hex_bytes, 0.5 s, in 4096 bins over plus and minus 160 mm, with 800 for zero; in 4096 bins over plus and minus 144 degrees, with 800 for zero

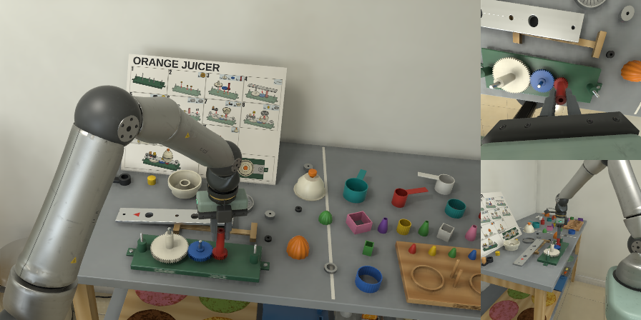R 2 896 927, 0 100 0, 99 0 17, 19. Base. Camera 990, 3 59 81, 100 -5 0

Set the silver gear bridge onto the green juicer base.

7FF7FF7BC800800800B14800800800
